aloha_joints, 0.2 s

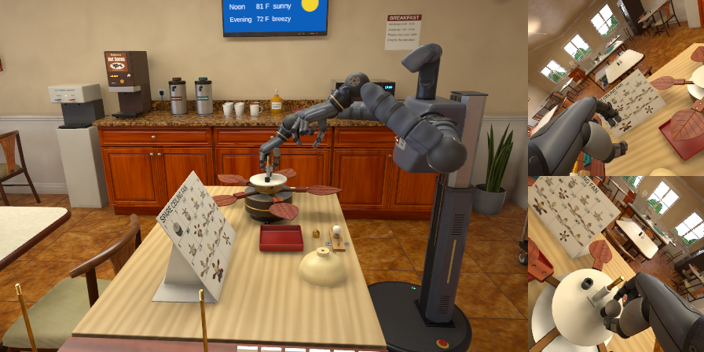R joints 91 24 -94 81 64 -56 46, 664 -36 964, 4 2 -100, 94 35 4, 20, tips 16 23 125, 14 70 126, 6 45 69, -10 42 62, -22 41 56. L joints 90 75 -56 112 75 -83 34, 520 370 1174, 18 0 -98, -98 0 -18, 35, tips 14 -22 125, 24 -72 125, 6 -72 125, -10 -40 66, -21 -39 59. Torso joints 671. Base. Camera 573 1484 1437, 7 -95 -32, -100 -7 -1
[1.570, 1.316, -0.978, 1.950, 1.317, -1.443, 0.586, 0.36, 0.014, -0.022, 0.125, 0.024, -0.072, 0.125, 0.006, -0.072, 0.125, -0.010, -0.040, 0.066, -0.021, -0.039, 0.059, 1.581, 0.415, -1.640, 1.417, 1.112, -0.981, 0.809, 0.21, 0.016, 0.023, 0.125, 0.014, 0.070, 0.126, 0.006, 0.045, 0.069, -0.010, 0.042, 0.062, -0.022, 0.041, 0.056, 0.671, 0.000, 0.000, 0.000]

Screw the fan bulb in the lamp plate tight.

[1.570, 1.316, -0.978, 1.950, 1.317, -1.443, 0.586, 0.36, 0.015, -0.022, 0.125, 0.024, -0.072, 0.125, 0.006, -0.072, 0.125, -0.010, -0.041, 0.066, -0.021, -0.039, 0.059, 1.581, 0.414, -1.640, 1.417, 1.112, -0.981, 0.810, 0.22, 0.007, 0.023, 0.125, 0.023, 0.070, 0.126, 0.006, 0.045, 0.069, -0.010, 0.042, 0.062, -0.021, 0.041, 0.056, 0.671, 0.000, 0.000, 0.000]
